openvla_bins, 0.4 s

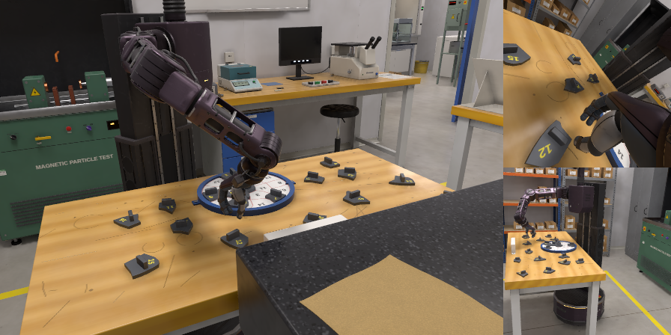R -44 108 905, 3 93 37, -72 -24 65, 25, tips 12 21 104, 20 58 105, 6 58 105, -8 33 55, -18 33 50. Base. Camera 497, -3 -93 -36

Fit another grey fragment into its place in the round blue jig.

128 141 121 128 133 131 78 128 128 128 128 128 128 128 128 128 128 128 128 128 128 128 128 128 128
